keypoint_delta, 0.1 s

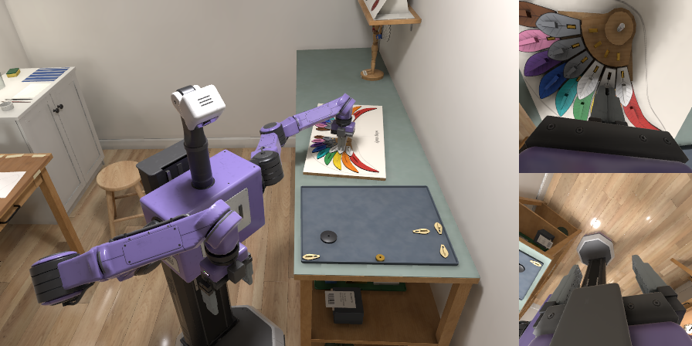R -114 741 567, 0 100 0, -70 0 -72, 94. L 303 998 1520, 0 100 0, 92 0 -39, 5. Base. Camera 1893, -4 59 81, 100 6 0

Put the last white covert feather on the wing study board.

R500500500 L500502500495501502504501498 B500500500
